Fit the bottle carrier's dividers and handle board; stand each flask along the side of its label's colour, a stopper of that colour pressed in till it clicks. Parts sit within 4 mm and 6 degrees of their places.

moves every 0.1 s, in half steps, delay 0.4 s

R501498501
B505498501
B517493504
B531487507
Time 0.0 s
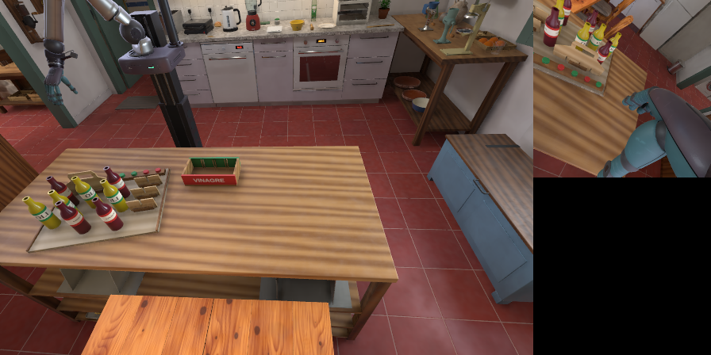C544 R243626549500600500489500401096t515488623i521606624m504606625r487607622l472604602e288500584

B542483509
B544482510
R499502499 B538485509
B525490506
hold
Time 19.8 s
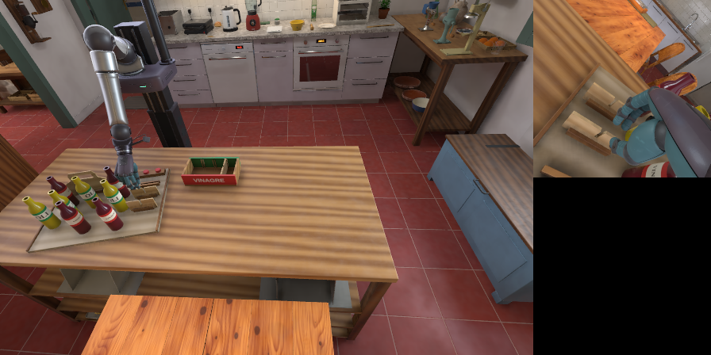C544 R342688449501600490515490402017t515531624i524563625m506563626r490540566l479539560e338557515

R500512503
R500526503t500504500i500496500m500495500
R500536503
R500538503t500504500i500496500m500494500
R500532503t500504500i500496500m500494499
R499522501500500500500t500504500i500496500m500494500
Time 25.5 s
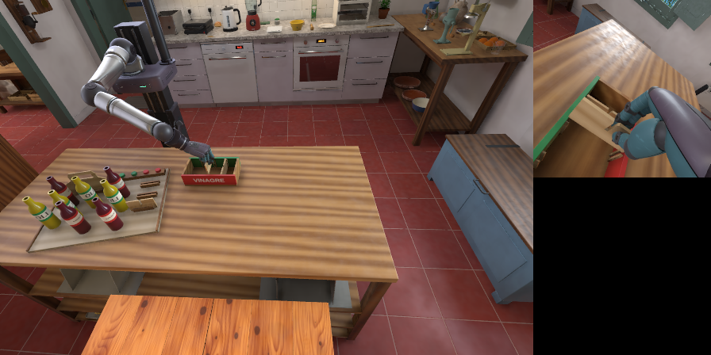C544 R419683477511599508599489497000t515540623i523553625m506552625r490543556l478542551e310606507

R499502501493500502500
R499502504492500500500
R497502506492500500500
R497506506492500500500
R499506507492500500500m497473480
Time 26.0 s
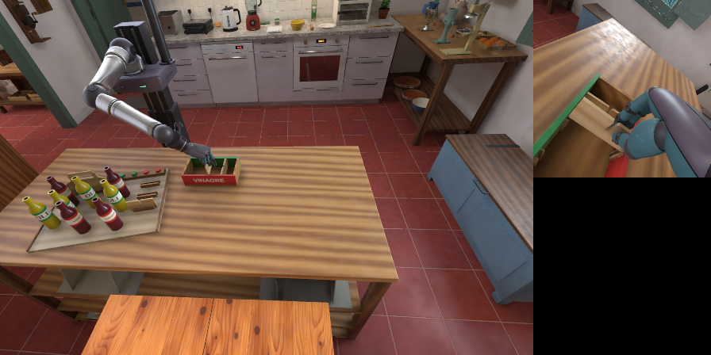C544 R419684477511599507599489497000t515540623i523553625m506552625r490543556l478542551e310609507

R499508507492500500500
R499510507
R499512504
R499512504
R499512504
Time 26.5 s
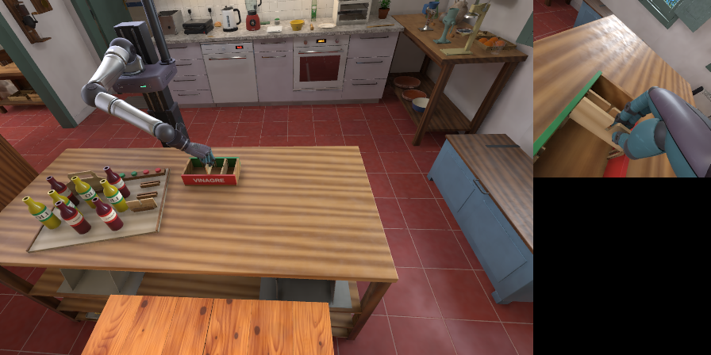C544 R419686477511599501599489498000t515539623i523553625m506552625r490543556l478542551e310607507

R497512503
R497512503
R499512501
R499512501
R499512501t507545470
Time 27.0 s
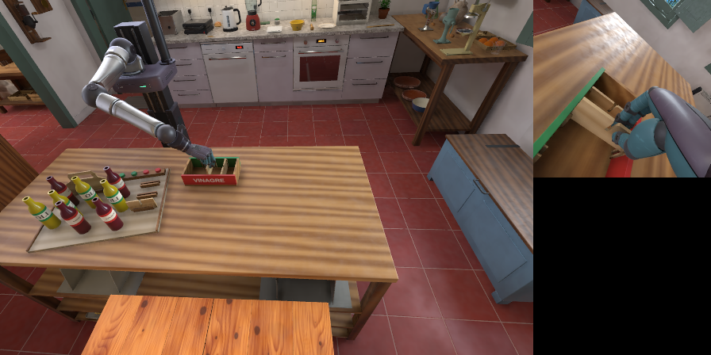C544 R419688478511599500599489498000t515539623i523553625m506552625r490543556l478542551e310608507

R497512503
R497512503
R497512503
R499512501
R499512501
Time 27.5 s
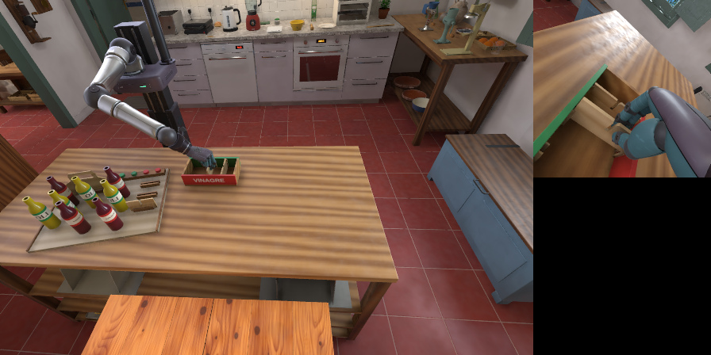C544 R419691477511599500599489498000t515539623i523553625m506552625r490543556l478542551e311610507

R499512501
R499512504
R499512504
R497512503
R499512501
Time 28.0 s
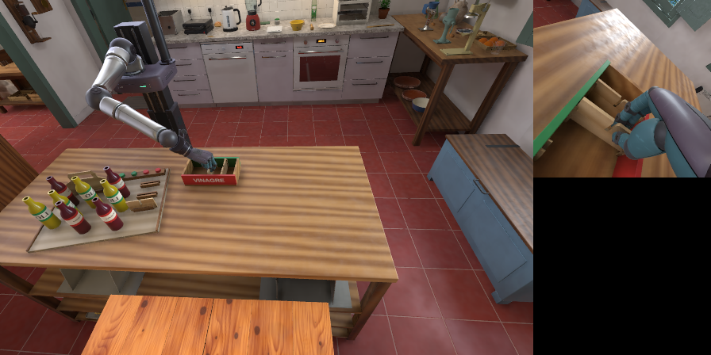C544 R419694477511599500599489498000t515539623i523553625m506552625r490543556l478542551e311612508

R499510501
hold
hold
hold
R499500501t503526489i498488495m498485491
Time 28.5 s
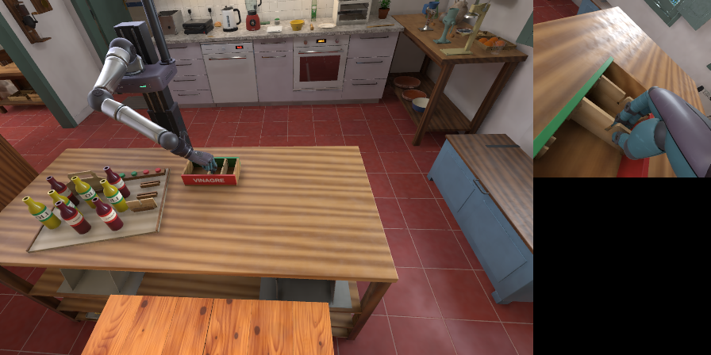C544 R419697478511599500599489498000t515539623i523553625m506552625r490543556l478542551e312614508

R497498503t499500500i500499500m500499500
Rt500498500i500502500m500502500
Rt500497500i499504500m499504500
Rt500495500i500507500m500508500r500499502l500499501
R499494501t500495500i500507500m499508500r500498506l501497503
R499482501t500497500i500504500m500505500r500499504l501498506
R499464501t500498500i500503500m500503500r500497504l500499504e493484496
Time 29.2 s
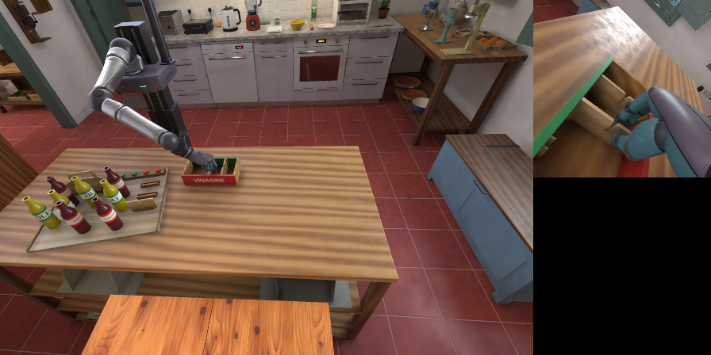C544 R419698478511599500599489498003t515536624i523555625m507554625r490543556l478542551e312614508

R493442499r500499505l500500502
R486422495l500500502
R467418483500510500500
R450424469500520500500r500500502
R432440458500532500500r500500501l500500502
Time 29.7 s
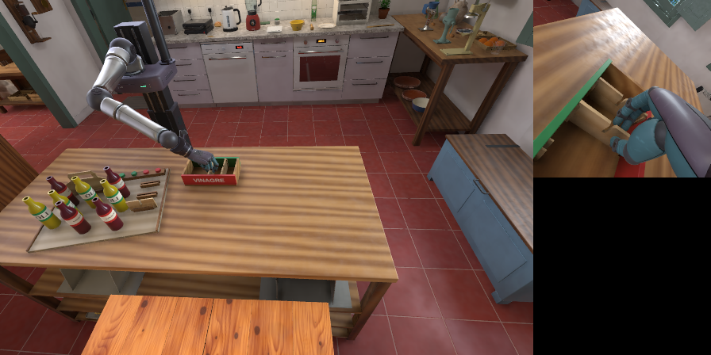C544 R419694478511599500599489498015t515532624i523562625m506562625r490540561l478540556e312613508

R424454453500540500500e446422499
R422468451500544500500e456420500
R424478453500546500500
R428488454500548500500l501499501
R431494457500548500500
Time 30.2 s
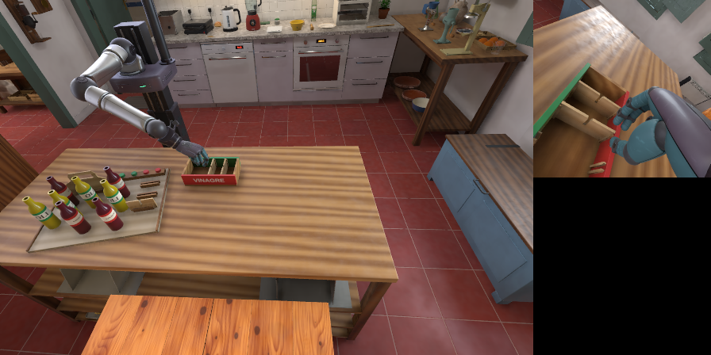C544 R411680472510599498598489486016t515531624i523563625m507563625r490540566l478540558e304599506

R438498464500544500500
R442500468503540500500
R442500468501540499500e638384531
R439502462500544500500e647408537
R435500455499548501500e636436537
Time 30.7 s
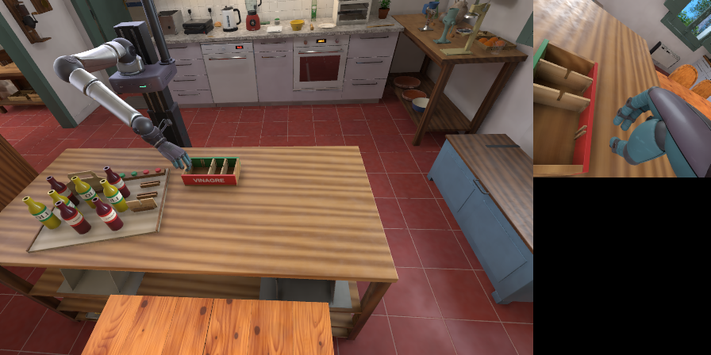C544 R396677461509599495588490454016t515531624i523563625m507563625r490540566l479539560e300579506

R431502451499550501500
R429506453499548501500
R431510454499548501500
R431510454499548501500
R429512453499548501500
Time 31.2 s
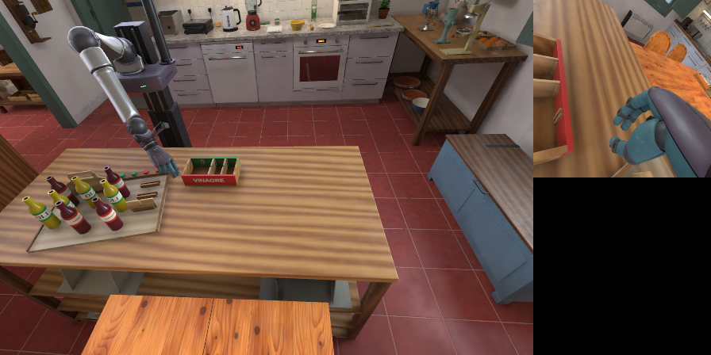C544 R384678454508600494570490429016t515531624i523563625m507563625r490540566l479539560e325557512

R426514450499548501500
R422516449499546501500
R422520449499542501500
R428524451499536501500
R442530462500526500500
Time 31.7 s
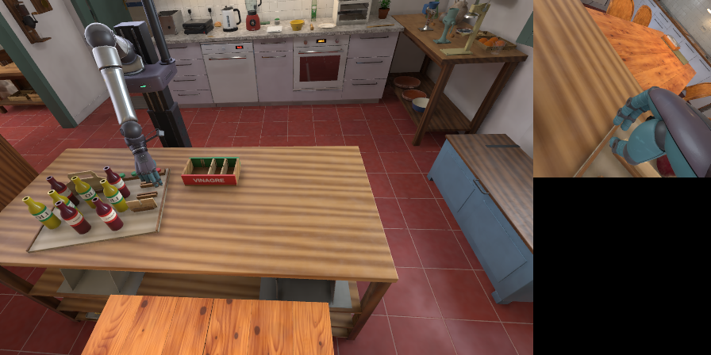C544 R369680443505600491541490410016t515531624i523563625m507563625r490540566l479539560e339556516

R463532478
R480528489
hold
hold
hold
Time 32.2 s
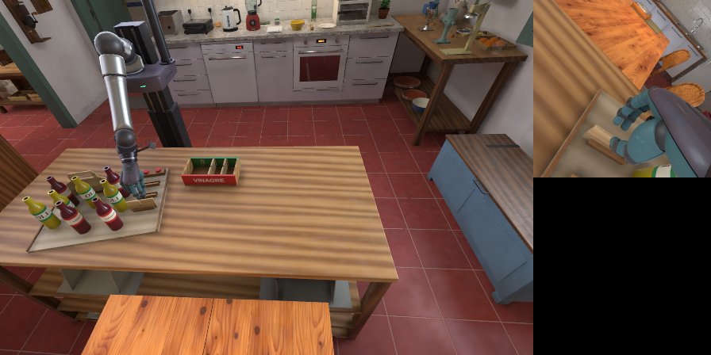C544 R355685433502600490516490402016t515531624i523563625m507563625r490540566l479539560e345563515

hold
R499510501
R499524501499502501500t500504500i500495500m500495500
R499536501
R500538503i500495500m500495500
R500532503t500504500i500495500m500495500
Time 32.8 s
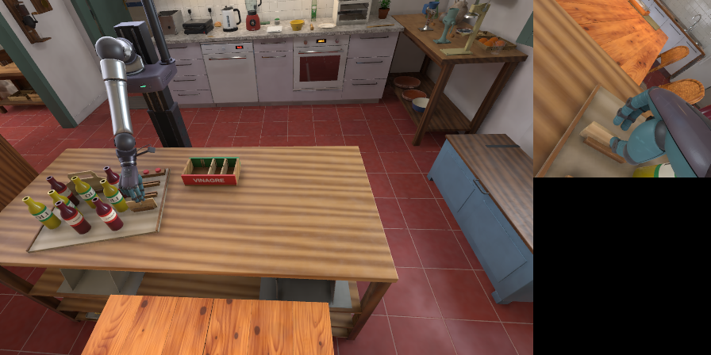C544 R354689432502600490515490402016t515531624i523563625m507563625r490540566l479539560e344567514

R497524503i500495500m500495500
Rt500503500i500495500m500495500
Rt499500500i500496500m500497500
Rt502519492i498491496m499491495r500501499l500501499
Rt505538480i496483491m498483489r500500497l500500497
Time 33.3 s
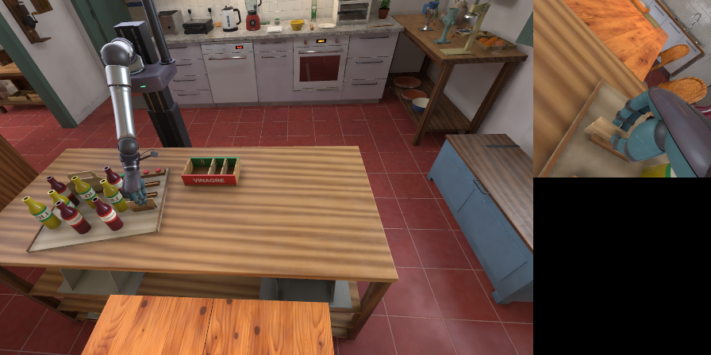C544 R354695432501599490514490402006t515535624i523557625m507557625r490540566l479539560e347573513

Rt508548466i494477485m497477483l501500497
R499498501t508546468i495476486r500500497l501500497
Rt508546468i495475486m497476484r500500497l501501497
R499496501t508545469r500500497
R500482503r500500497l500500498
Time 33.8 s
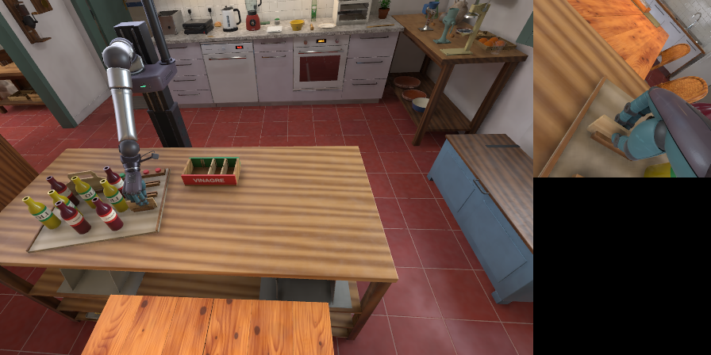C544 R354697432501599490514490402000t515538624i523553625m506553625r490540565l479539559e347575513

R500464506r500500497l500500498
R506442511500498500500
R515428522500494500500m497475483r500501498l500501498
R532426541500482500500
R548430559497470500500
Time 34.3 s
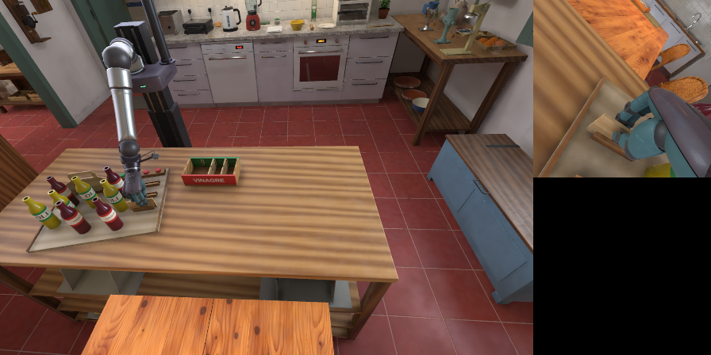C544 R354696432501599490515490402000t515540623i523553625m507553625r490540560l479540554e347574513

R559442569497460500500r499501499l500501499
R562454572497454500500e476440516
R559464569497452500500e469452509
R557470568497452500500r500502499
R554472565497452500500
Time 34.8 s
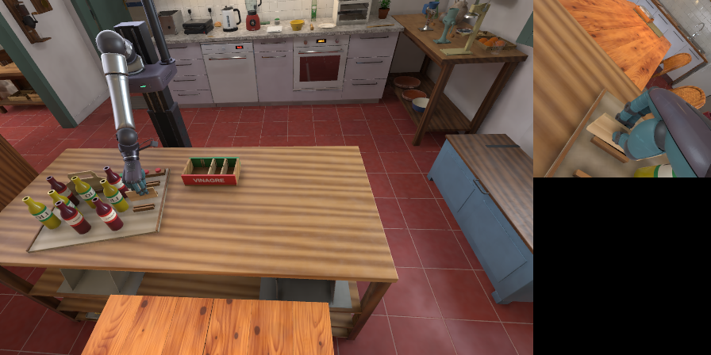C544 R359683437502599489523489403000t515540623i523553625m506553625r491541557l479541552e346561517

R553474563499452501500
R550476561499450501500
R548478559497450500500
R548482559497452500500
R548484559497452500500
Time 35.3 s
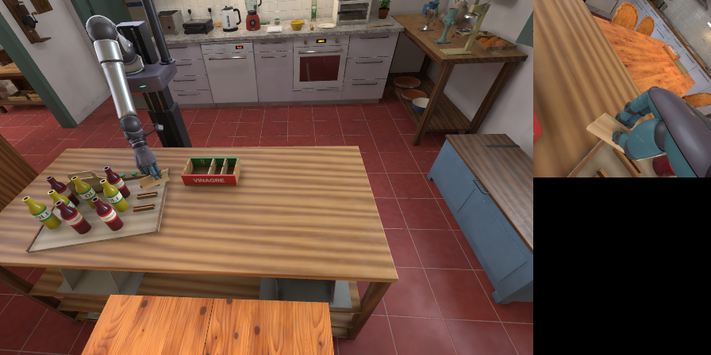C544 R371676451505599488553487416000t515540623i523553625m506553625r490543556l478542551e341550519

R551490559497452500500
R551494559497452500500
R553502563499452499500e493510493
R556506566497450500500
R559512569499450501500
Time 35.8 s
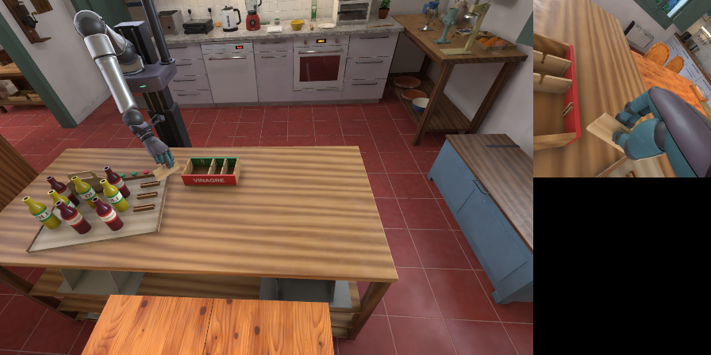C544 R382672464508599488579487440000t515540623i523553625m506553625r490543556l478542551e333546519

R562516572499452501500
R559524569499460501500
R551530565499468499500
R537534546499480499500
R522532529
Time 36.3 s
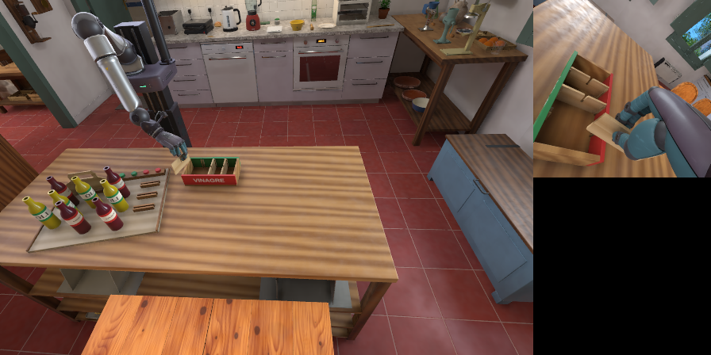C544 R394672476511599489595486472000t515540623i523553625m506553625r490543556l478542551e332548518

R509524514500496500500
hold
hold
hold
hold
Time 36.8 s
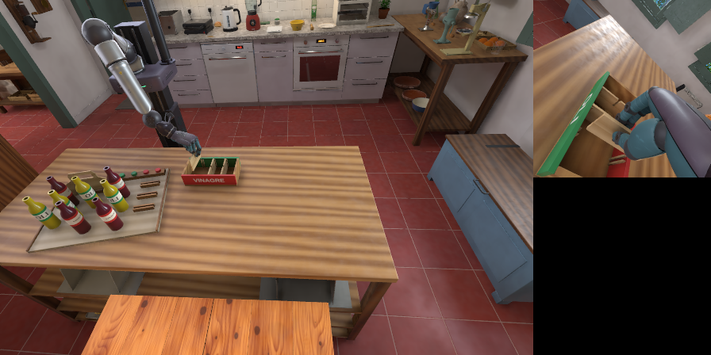C544 R404678487513599491599486493000t515540623i523553625m506553625r490543556l478542551e338553517

R497498503499498501500
R497502503496496504500
R499504501496494504500
R499506501
R499508501
R497510503
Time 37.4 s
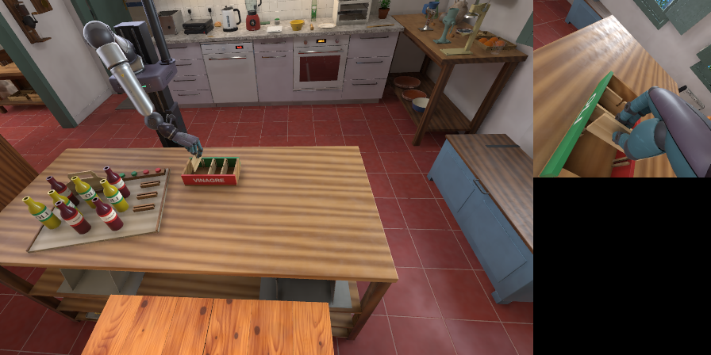C544 R405680488513599491599487494000t515540623i523553625m506553625r490543556l478542551e339554516

R497510503
R497510503t507544470m497475482
R499508504
R499506507
R499502507501500499500
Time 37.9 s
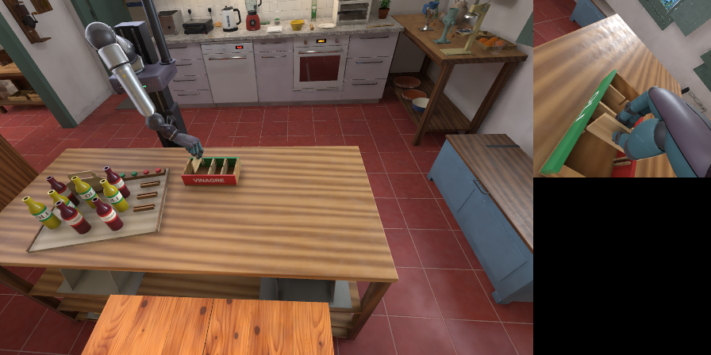C544 R405682488511599490599489497000t515540623i523553625m506553625r490543556l478542551e340555516

R499502504506500500500
R497502500508500500500
R499504499508500500500
R497506497508500500500
R497508497
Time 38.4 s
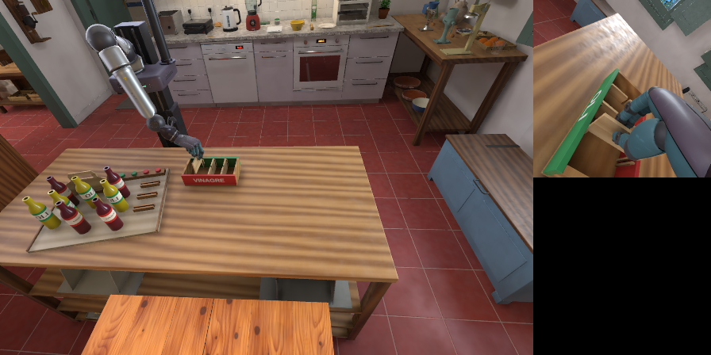C544 R405684489511599491599488497000t515540623i523553625m507553625r490543556l478542551e340557516

R497510497506500500500
R499510499
R499512499
R497512500
R499512501
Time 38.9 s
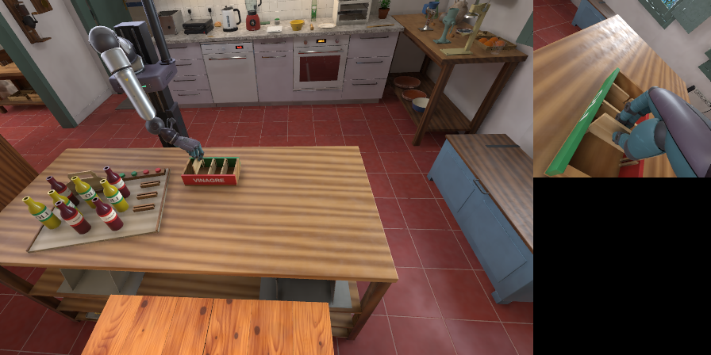C544 R405685488511599496599488496000t515540623i523553625m507553625r490543556l478542551e342559516

R497512503
R497512503
R497512503
R499512501
R499512501
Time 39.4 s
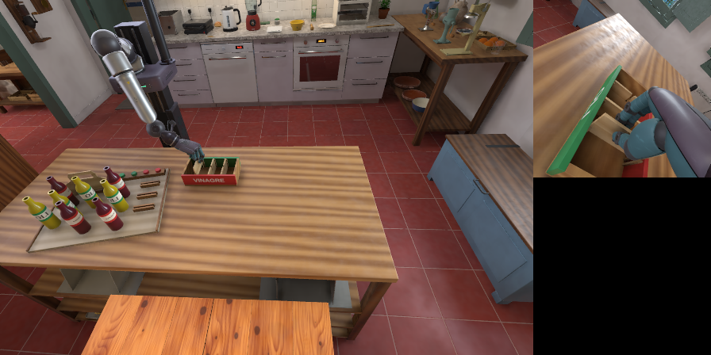C544 R405688488511599498599489496000t515540623i523553625m507553625r490543556l478542551e343561515

R499512501
R497512503
R497512503
R499512501
R499512501
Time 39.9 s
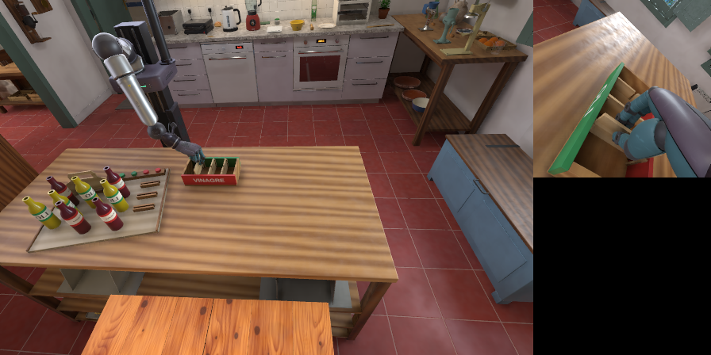C544 R405691488511599498599488496000t515540623i523553625m507553625r490543556l478542551e343564514

R499512501
R497512503
R497512503
R497512503
R499514501
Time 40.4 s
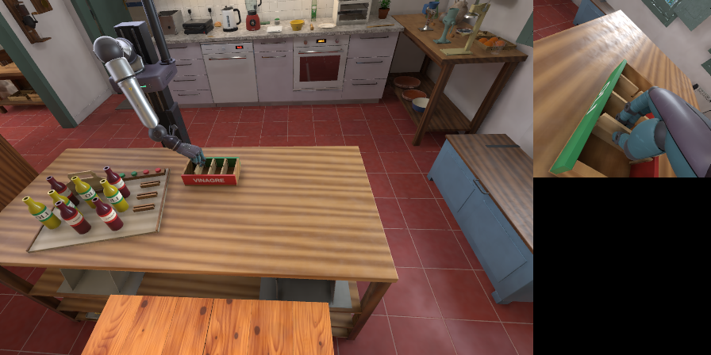C544 R405694488511599498599488496000t515540623i523553625m507553625r490543556l478542551e343567513

R499510501
R499506501
hold
hold
Rt503525489i497486494m498486492
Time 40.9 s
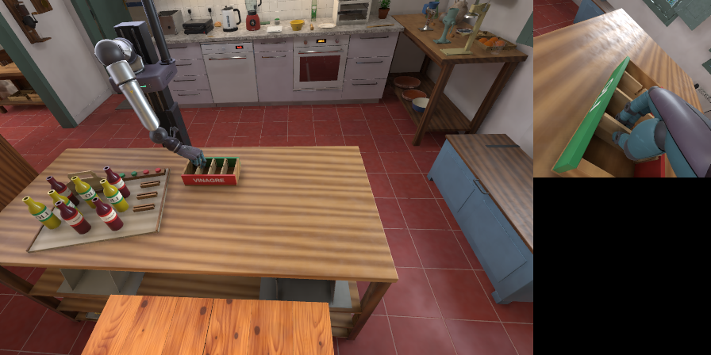C544 R405697488511599498599488496000t515540623i523553625m507553625r490543556l478542551e343569513

R497498503t500499500i500499500m500499500
Rt500498500i500502500m500502500
Rt499497500i500504500m498504500
Rt500495500i500506500m499507500r500499502l500499501
R499496501t500495501i500506500m499507500r500497503l500499504
R499482501t500497501m499504500r500498506l500499503
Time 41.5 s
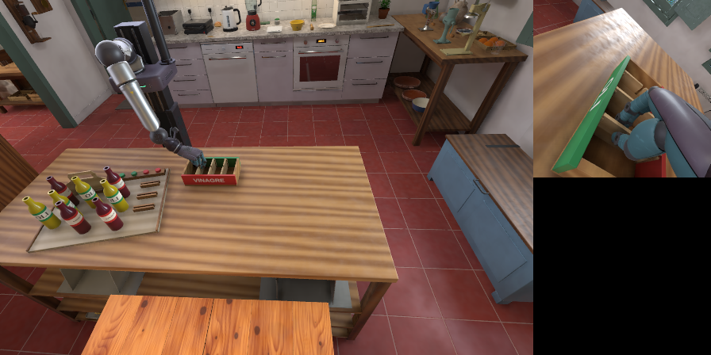C544 R405697487511599497599488496001t516538624i523554626m508554625r490543556l478542551e343570513

R499464501t500497501i500503500m500503500r500499504l501499506
R492438500e488448510
R480422501r500500502e482432516
R459418497501506499500r500500502l500500502
R433426495501514499500r500500502
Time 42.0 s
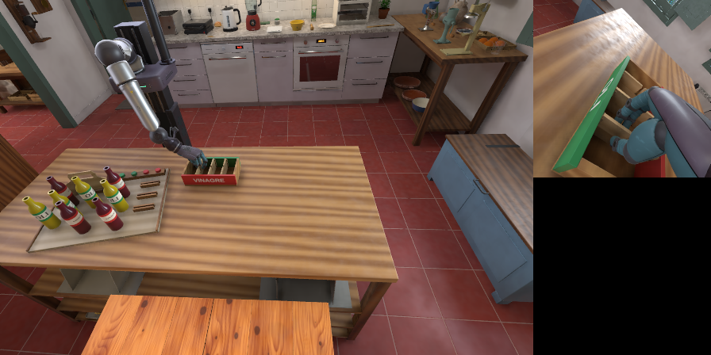C544 R404696487511599498599489496014t515532624i523561625m506561625r490540560l478540554e343569513

R403440489501522499500r500500502
R382454485500530500500r500500502l500499501
R369466484501536501500r500500502
R365472483501540501500
R362476483501542501500
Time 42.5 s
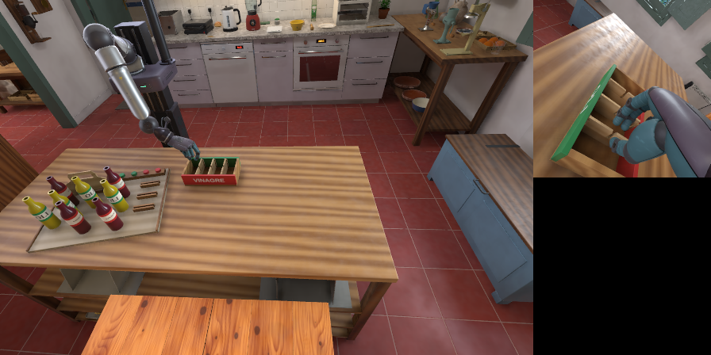C544 R397682486512599497599488491017t515531625i523562625m507563625r490541564l479540559e338556515

R362478483500544500500
R362478483500546500500
R364476481501548499500
R365474480501548499500
R366474481501548501500
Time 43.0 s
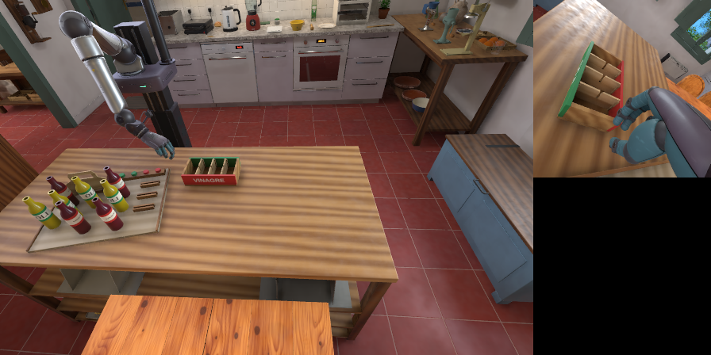C544 R370675482511599495593488465017t515531625i523562625m507563625r490540566l478539560e321545517

R368472480501548501500
R369470481501548501500
R369470478500548500500
R368472477500548500500
R366474476500546500500
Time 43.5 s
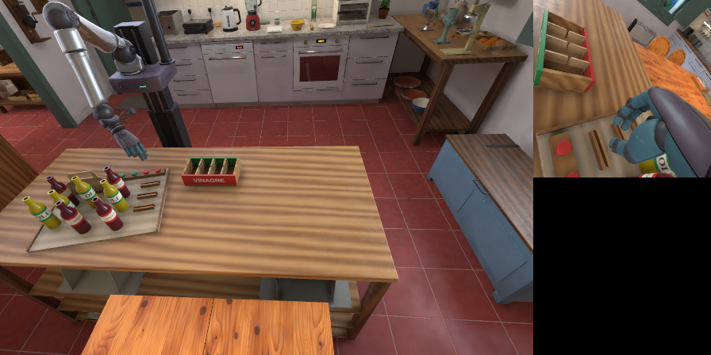C544 R342670478509599492576488435017t515531625i523562625m507563625r490540566l478539560e308538521

R363476473500546500500
R363482470500544500500
R365490469501544501500
R369500464501540501500
R373508463500536500500
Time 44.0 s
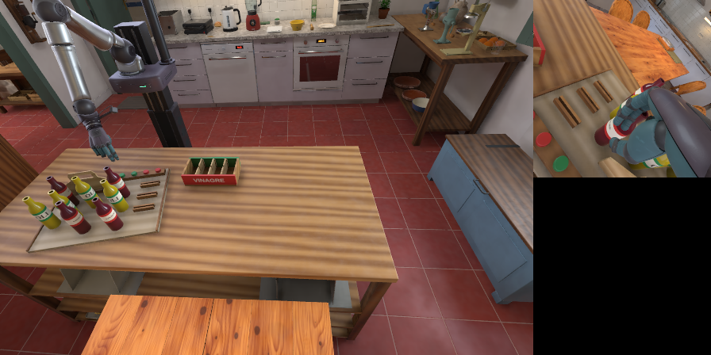C544 R314664472506599490549489414017t515531625i523562625m507563625r490540566l478539560e299533527

R387520465500528500500e461532486
R409526472500520500500
R441532481500512500500
R469532490
R487524496
